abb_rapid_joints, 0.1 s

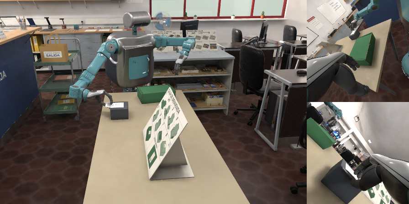R joints 25 48 21 59 113 -86 -92, 505 -491 86, 49 43 -76, 42 64 64, 16, tips 15 32 124, 21 63 125, 4 62 125. L joints 92 67 -80 123 99 -58 -15, 429 187 153, -3 -1 -100, -35 94 0, 63, tips 15 -8 124, 21 -86 126, 4 -86 125. Torso joints 231. Base. Camera 1828 -1182 715, -72 57 -39, 62 78 0
T_ROB_R: MoveAbsJ [25.4,48.3,21.2,59.0,112.9,-86.3,-91.8], vmax, fine, tool0;
T_ROB_R: g_MoveTo 15.7;
T_ROB_R: Set_thumb [15.4,31.9,124.2];
T_ROB_R: Set_index [20.6,63.2,125.0];
T_ROB_R: Set_middle [3.8,61.9,125.0];
T_ROB_L: MoveAbsJ [92.2,66.7,-79.7,123.4,98.8,-58.3,-15.2], vmax, fine, tool0;
T_ROB_L: g_MoveTo 63.1;
T_ROB_L: Set_thumb [15.2,-7.9,124.0];
T_ROB_L: Set_index [20.9,-85.7,125.6];
T_ROB_L: Set_middle [4.0,-86.3,125.3];
Set_torso [230.9];
Set_base [0.0,0.0,0.0];

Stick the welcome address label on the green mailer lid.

T_ROB_R: MoveAbsJ [25.4,48.4,21.3,58.5,113.0,-86.6,-92.2], vmax, fine, tool0;
T_ROB_R: g_MoveTo 8.3;
T_ROB_R: Set_thumb [15.4,35.9,124.2];
T_ROB_R: Set_index [20.6,60.1,125.0];
T_ROB_R: Set_middle [3.8,56.9,125.0];
T_ROB_L: g_MoveTo 63.5;
T_ROB_L: Set_thumb [15.4,-7.9,124.0];
T_ROB_L: Set_index [21.6,-85.2,125.7];
T_ROB_L: Set_middle [3.8,-85.6,125.3];
Set_base [0.2,0.0,0.0];
